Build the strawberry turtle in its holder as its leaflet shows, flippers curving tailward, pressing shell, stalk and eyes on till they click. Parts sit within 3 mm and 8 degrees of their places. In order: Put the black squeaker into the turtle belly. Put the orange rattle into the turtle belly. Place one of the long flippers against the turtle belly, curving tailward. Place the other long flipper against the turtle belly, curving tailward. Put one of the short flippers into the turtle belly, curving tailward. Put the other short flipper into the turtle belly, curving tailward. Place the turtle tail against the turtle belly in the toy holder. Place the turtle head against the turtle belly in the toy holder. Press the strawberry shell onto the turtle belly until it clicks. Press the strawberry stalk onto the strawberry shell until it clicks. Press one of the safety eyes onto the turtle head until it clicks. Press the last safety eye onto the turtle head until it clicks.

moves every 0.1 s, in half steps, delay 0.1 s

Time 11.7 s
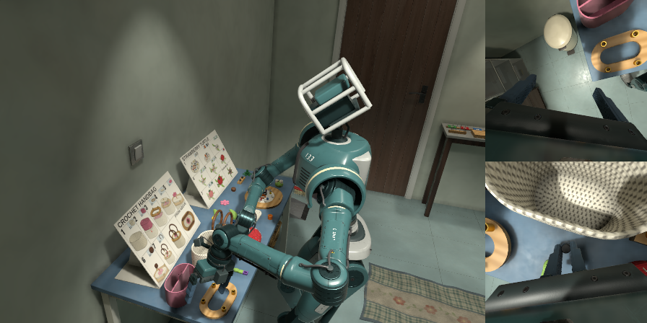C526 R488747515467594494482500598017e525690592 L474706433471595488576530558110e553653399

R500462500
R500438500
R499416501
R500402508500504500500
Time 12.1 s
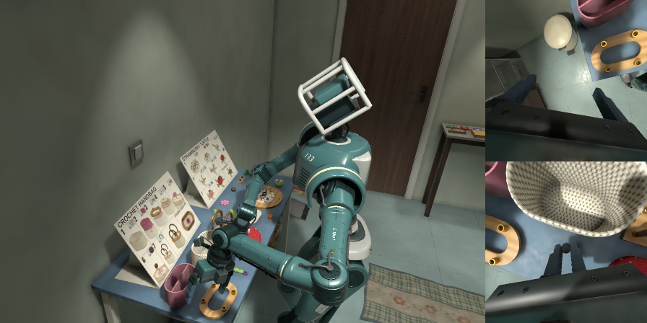C526 R488737515467594494482500598017e523688593 L474706433471595488576530558110e553653399

R504400522500508497500e475460518
R511414550498518496500e478454542
R516438580500526494500e487458564
R522468598498532493500e501468582
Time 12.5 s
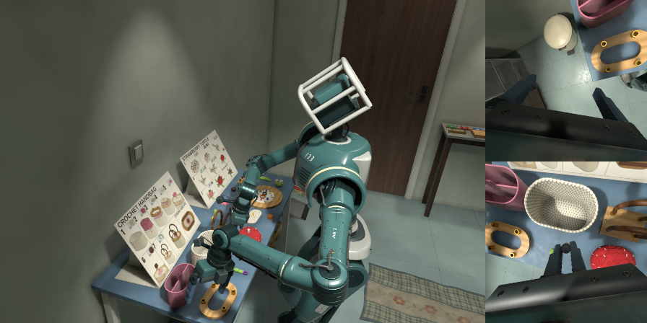C526 R489719521468594495489501599017e518679598 L474706433471595489576530558110e553653399

R523488608498536493500e517484588
R524500611500536492500e531496588
R525502612500536492500e534482590
R524502614500538494500e538474592
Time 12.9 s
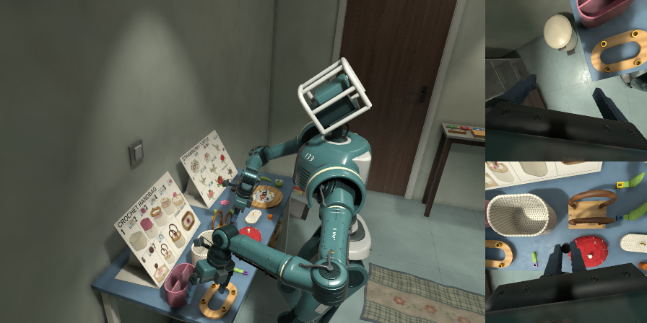C526 R494714546472596502516503599017e521675616 L474706433471595489576530558110e553653399

R524502614501538496500
R524502611501538496500
R524500611501536496500
R525500612503536497500
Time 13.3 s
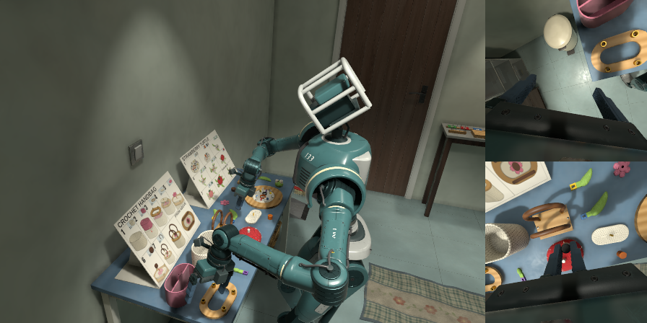C526 R499715570477597509543502590017e531671635 L474706433471595489576530558110e553653399

R525502609503536497500
R525502609501536499500
R524500611503536500500
R526498611504538501500
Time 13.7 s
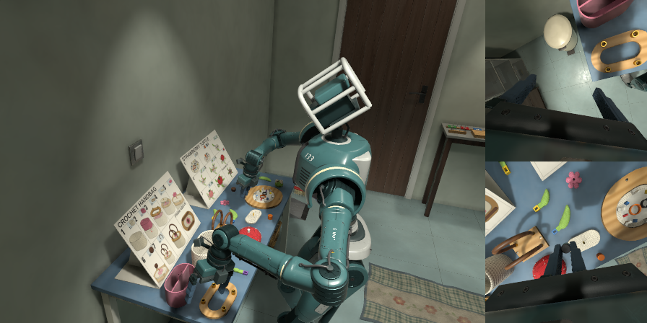C526 R504715594482597516565500576017e548666650 L474706433471595489576530558110e553653399

R529498610504538501500
R535500607504536501500
R543500604504534501500
R551498601506534503500
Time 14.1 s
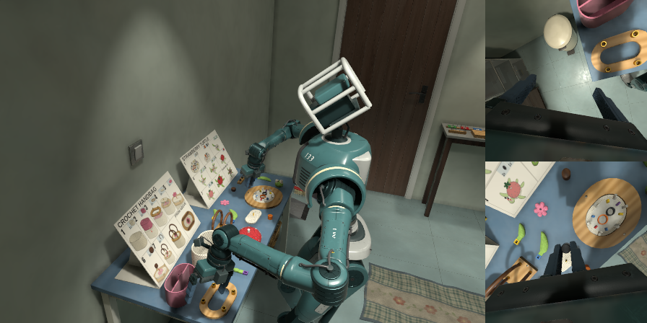C526 R511715617486596523584499555017e566657660 L474706433471595489576530558110e553653399

R557500598506534503500
R562502595506534503500
R564512588506532503500
R559534578506530503500
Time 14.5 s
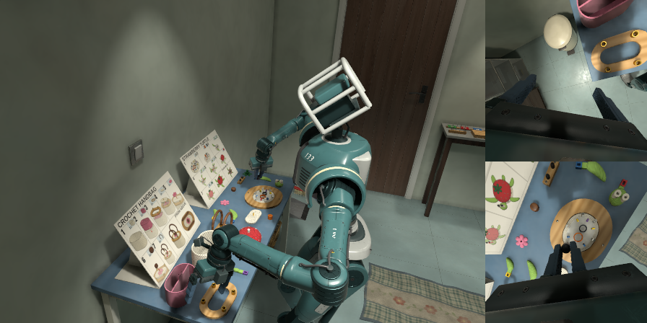C526 R523715638491595529595499532017e585643665 L474706433471595489576530558110e553653399

R547556564504524504500
R527574538503512503500
R512578514501504501500
R503568503
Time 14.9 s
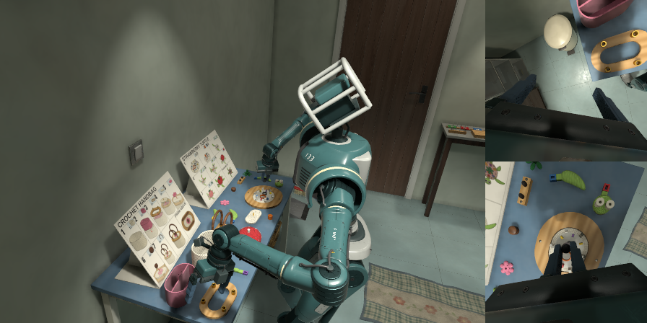C526 R532728649493594533598501518017e591637664 L474706433471595488576530558110e553653399

R500552500
R500534500
R500522500
R500510500
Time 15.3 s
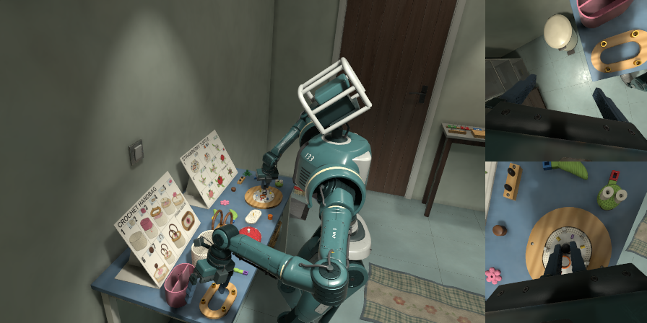C526 R532739649493594533598501518017e587643664 L474706433471595488576530558110e553653399

hold
hold
R500500497
R500502494
R501504493
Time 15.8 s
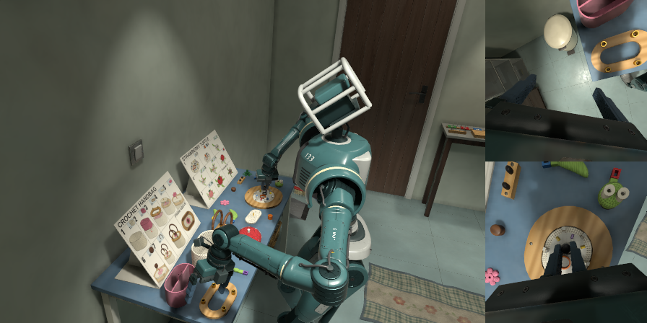C526 R532739648493594533598501518017e587643664 L474706433471595488576530558110e553653399

R501506493
R502508491
R501508493
R501508496
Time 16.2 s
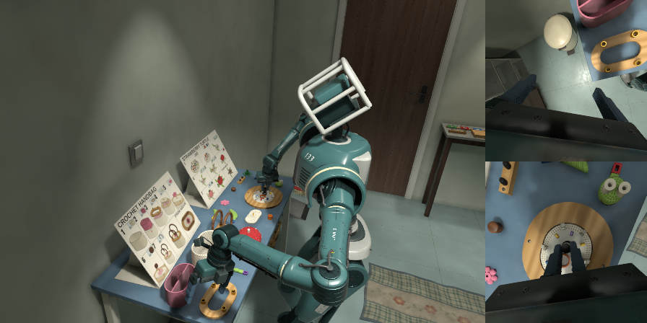C526 R532741647493594533598501518017e586645664 L474706433471595488576530558110e553653399

R501508499
R500506500
R500506500
R500510500
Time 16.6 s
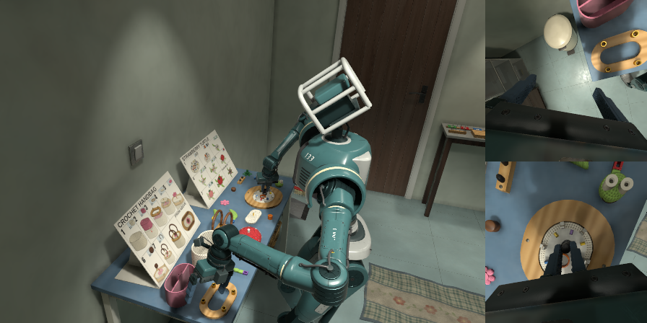C526 R532742646493594533598501518017e586646664 L474706433471595488576530558110e553653399

R500512500
R500510500
R500508500
R500506500
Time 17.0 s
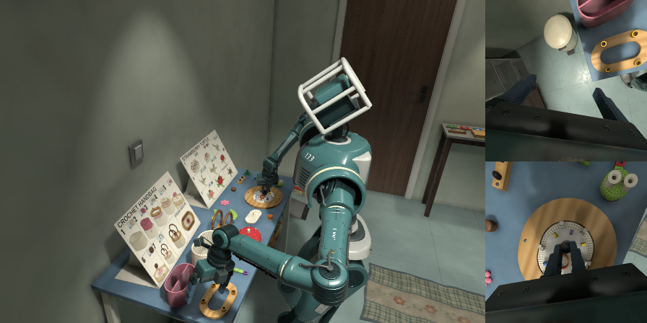C526 R532744646493594533598501518017e585647664 L474706433471595488576530558110e553653399

hold
hold
R500500500500500500513
hold
hold
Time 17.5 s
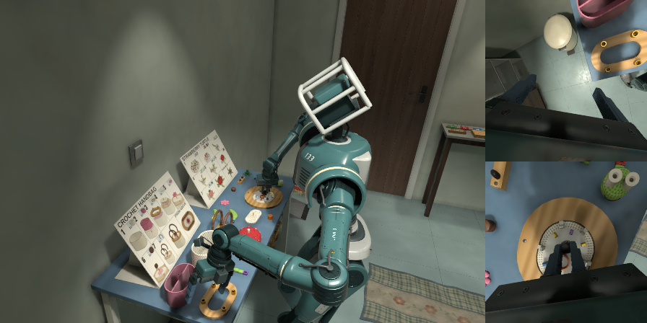C526 R532745646493594533598501518019e585648664 L474706433471595488576530558110e553653399

hold
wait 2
R500498500
R500490500
R500478500
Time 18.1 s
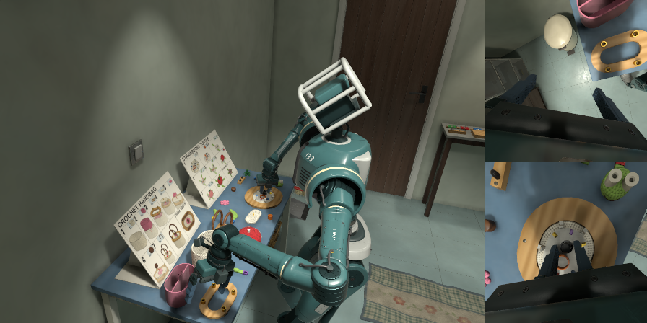C526 R532745646493594533598501518030e585648664 L474706433471595488576530558110e553653399

R501460490
R502444474499496499500
R503452443497492497500
R506472413497488497500
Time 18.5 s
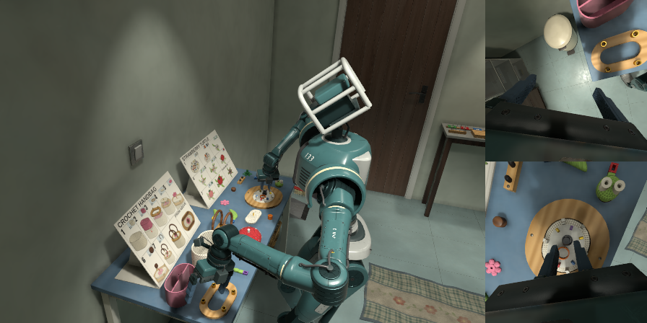C526 R532735643493594532598501520030e587644664 L474706433471595488576530558110e553653399

R506490395496486499500
R508500391496484499500
R509504392497484497500e446570486
R509504395497486497500e438572479
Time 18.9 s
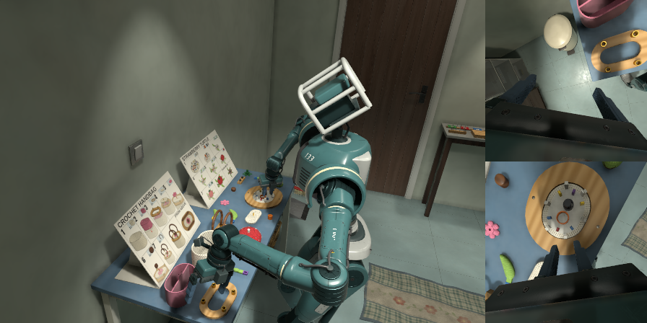C526 R534733621491595529595500530030e581652664 L474706433471595488576530558110e553653399

R505504402496486499500
R506506413496488499500
R507508427499490499500
R505510445499492499500
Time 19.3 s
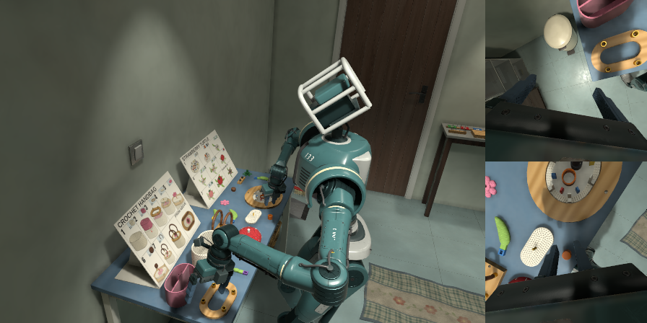C526 R536733603489596526592500539030e569667658 L474706433471595488576530558110e553653399

R504512466
R502516486
R500512497500498500500
hold
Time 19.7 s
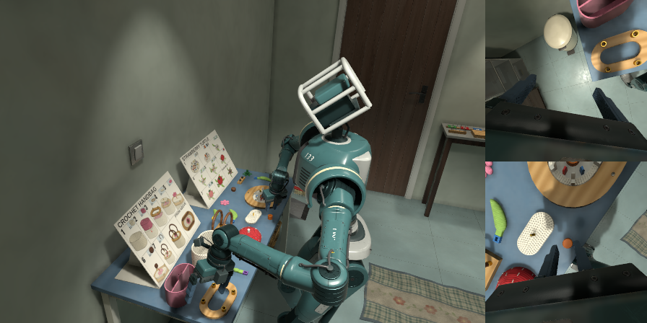C526 R537736595489596525591499542030e564675653 L474706433471595488576530558110e553653399

R500500500
hold
R500500500500500500515
R500506500
R501514501
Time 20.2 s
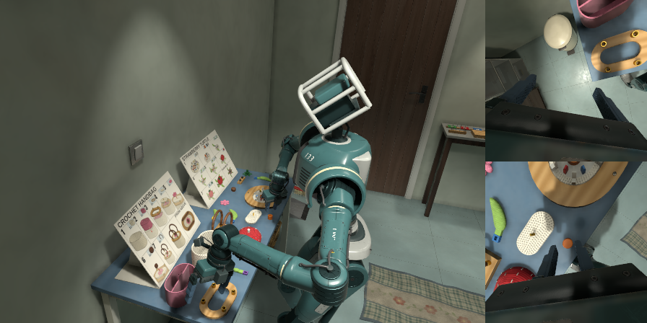C526 R536737595489596525590500543038e564675653 L474706433471595488576530558110e553653399

R501528501499500501500
R501538501
R501538501
R501534501
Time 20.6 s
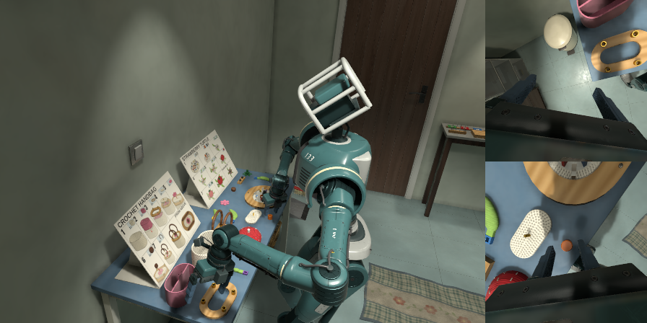C526 R537742595488596525590500543045e565677653 L474706433471595488576530558110e553653399

R501524501
R500516500
hold
hold
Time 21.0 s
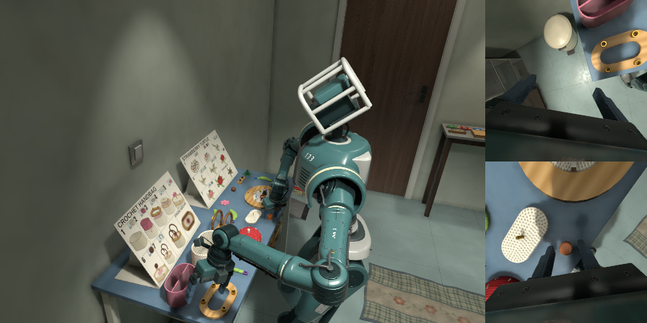C526 R537748595488596525590500543045e566678652 L474706433471595488576530558110e553653399

hold
R500500500500502500460
R500502500500502500460
R500502500500500500460
R500500500500500500464
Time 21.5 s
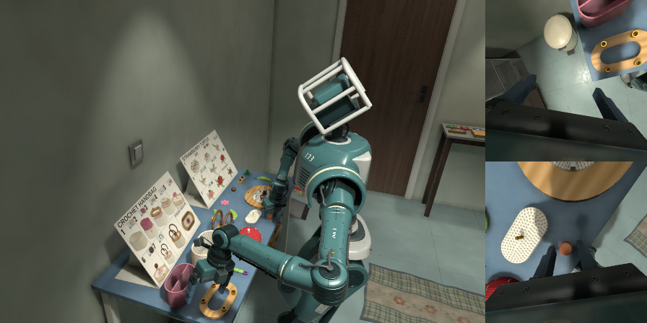C526 R537748595488596525591500542040e566678652 L474706433471595488576530558110e553653399

hold
hold
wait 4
R500496500
R500484500
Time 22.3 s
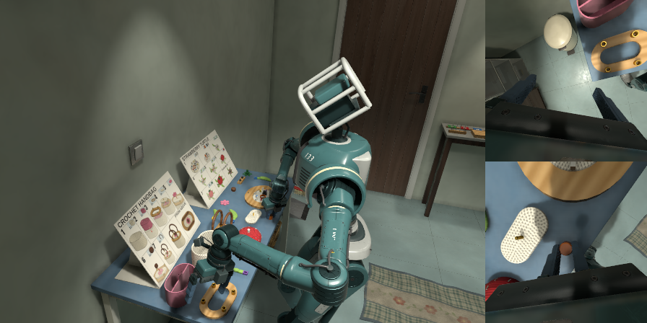C526 R537748595488596525591500542023e566679652 L474706433471595488576530558110e553653399

R499468501e493484507
R498450509
R496442526500504500500
R491452560500510500500
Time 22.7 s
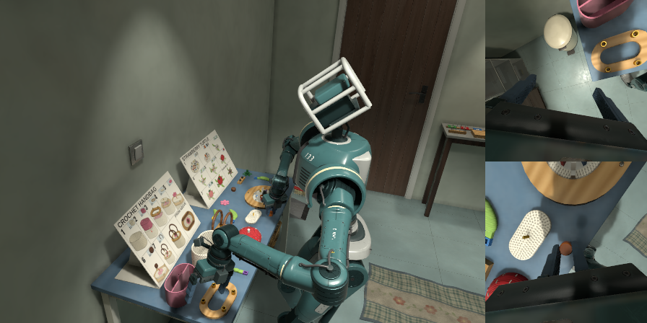C526 R537741596488596525591500542023e565675653 L474706433471595488576530558110e553653399

R487470588500516500500
R483486601500518500500
R482496603500518500500
R483500601500516500500
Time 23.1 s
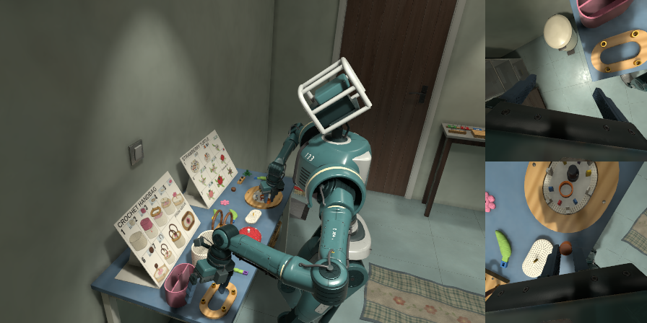C526 R534734612491596526595500533023e575660661 L474706433471595489576530558110e553653399

R486500598500516500500
R490504585501514501500
R490512570501512501500
R492524544500508500500
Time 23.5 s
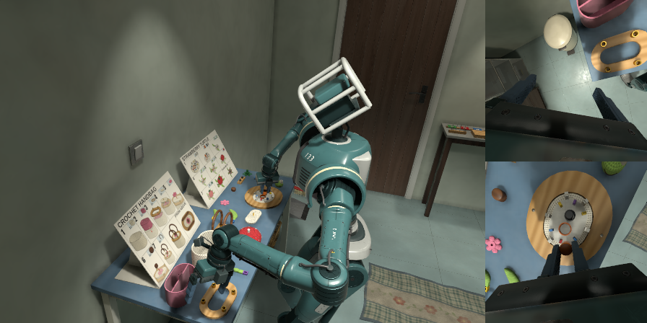C526 R531735633494596526598500521023e583648664 L474706433471595489576530558110e553653399

R496528526500504500500
R499526510
R501518501
hold
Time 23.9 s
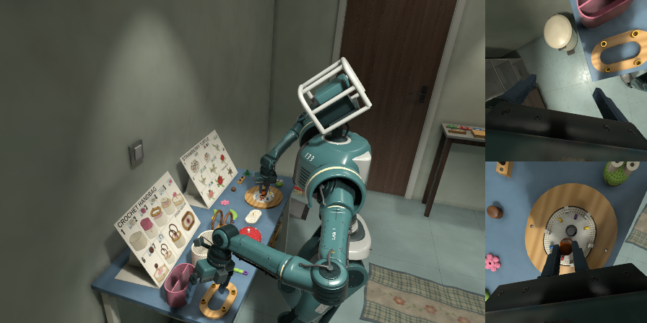C526 R530740639495596527598500517023e584648664 L474706433471595488576530558110e553653399

hold
hold
R499500499
R497504500
R497506500
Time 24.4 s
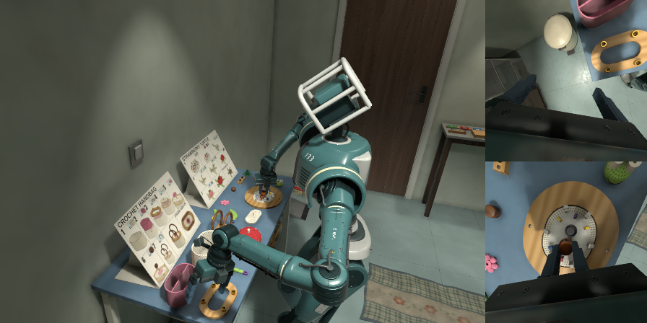C526 R530741639495596527598500517023e583649664 L474706433471595488576530558110e553653399

R499508499
R500508500
R500508500
R500510500
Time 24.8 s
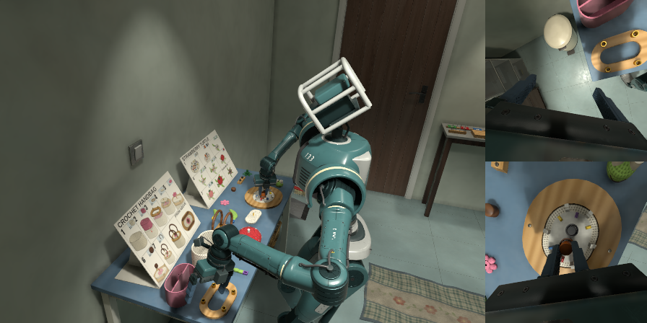C526 R529743639495596527598500517023e583650664 L474706433471595488576530558110e553653399

R500512500
R501510501
hold
hold
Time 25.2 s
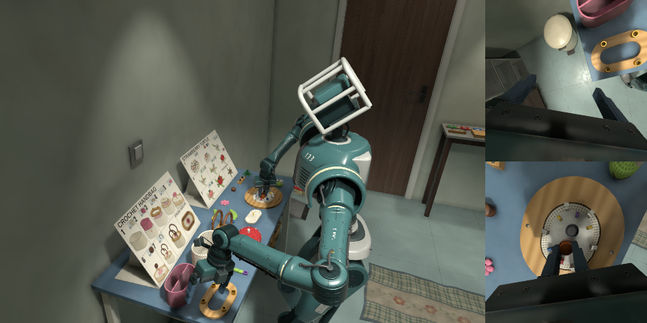C526 R529745639495596527598501517023e582651664 L474706433471595488576530558110e553653399

R500500500500500500510
hold
hold
hold
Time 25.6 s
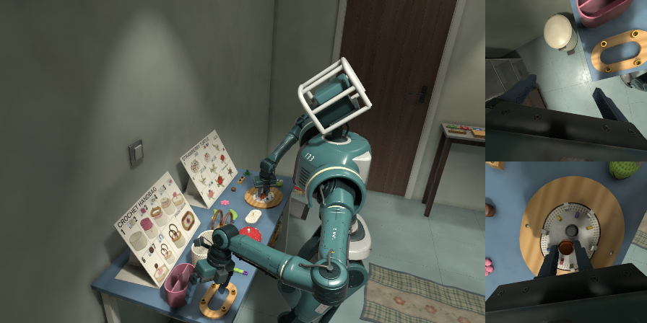C526 R529745639495596527598501517030e582651664 L474706433471595488576530558110e553653399

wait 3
R500490500
R500476500
R500458508500496500500
R501442520501490499500
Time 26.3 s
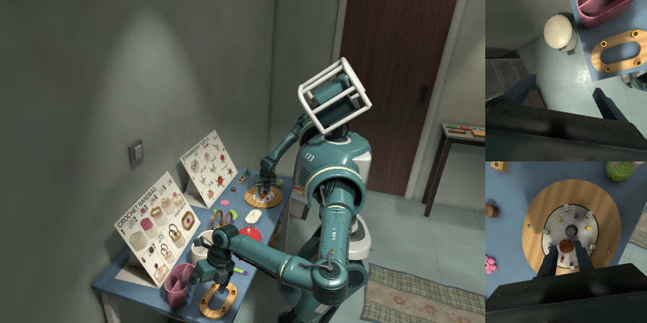C526 R530742639495596527598500518033e583650664 L474706433471595488576530558110e553653399

R502452540501480499500
R504474561503470497500
R505490572503464497500
R505498575501464496500
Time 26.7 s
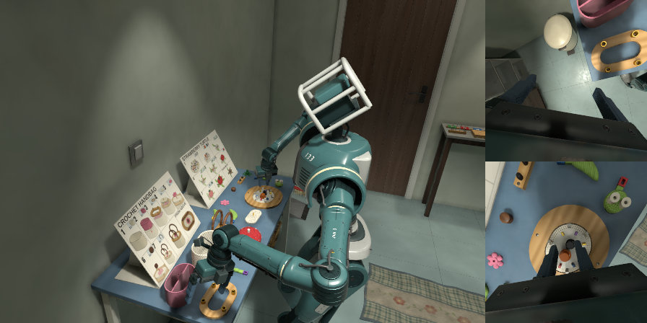C526 R530733649491596527594499534033e589640664 L474706433471595488576530558110e553653399

R506502576503464494500
R506504573501464493500
R506504571497464492500e514486497
R507502569494464489500e513492498
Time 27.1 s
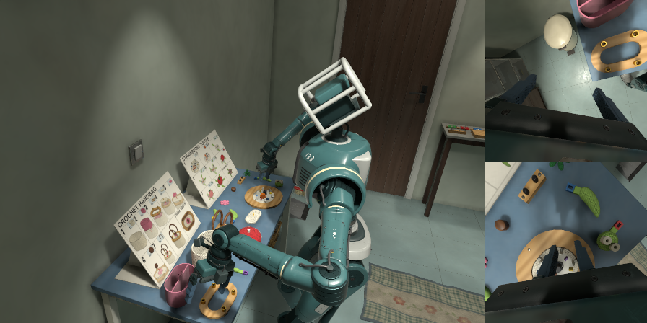C526 R531734665489596524581495558033e594633664 L474706433471595489576530558110e553653399

R507502566491466489500
R509504562490468488500
R508506559488468486500
R507504558485468487500
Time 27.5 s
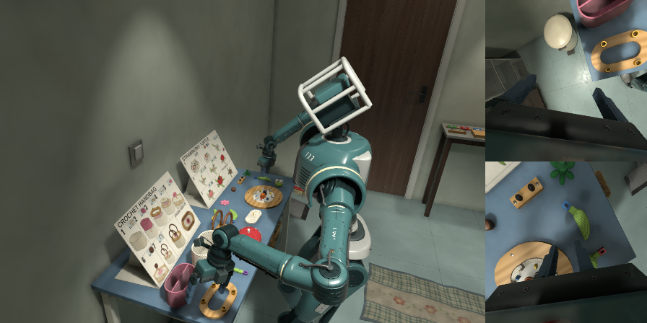C526 R533735679492599515564494576033e595632663 L474706433471595488576530558110e553653399

R508504553487470488500
R508504545488474489500
R506506538490478491500
R503508530491484495500
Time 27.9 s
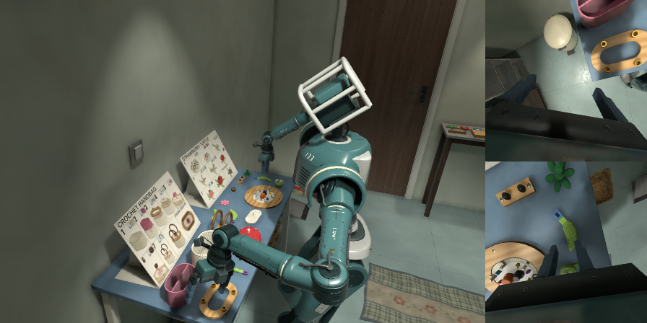C526 R534736689498600503547498588033e592636664 L474706433471595489576530558110e553653399

R502512518494490497500
R503514508499494499500
R501512501
hold
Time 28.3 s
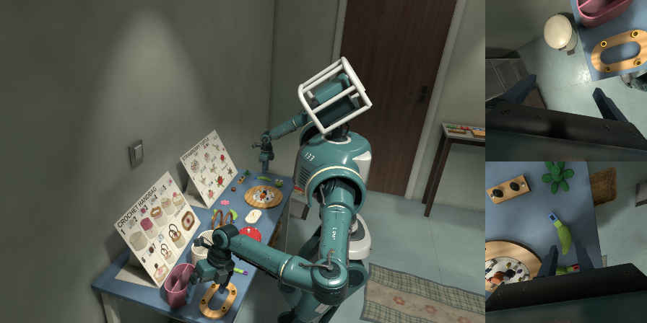C526 R535739693500600500540500591033e589639664 L474706433471595488576530558110e553653399

hold
hold
R499508501500502500517
R497516500
R496530502500502500500
